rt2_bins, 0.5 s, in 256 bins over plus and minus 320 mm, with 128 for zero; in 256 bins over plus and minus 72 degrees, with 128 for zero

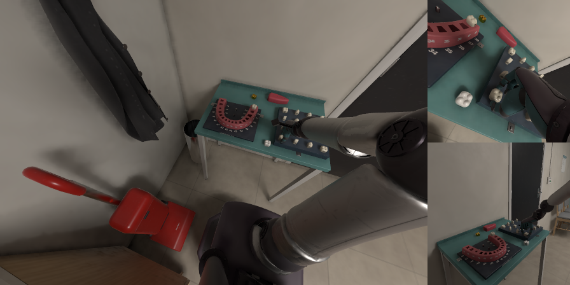R 514 -3 844, 0 0 -100, 100 1 0, 17, tips 15 24 124, 15 69 125, 6 44 74, -10 40 66, -22 39 59. Base. Camera 8 178 1416, 52 19 -83, 34 -94 0

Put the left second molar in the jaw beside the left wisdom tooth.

0 129 129 141 128 128 129 254 128 133 127 129 123 126 128 128 127 128 128 127 128 128 127 128 128 128
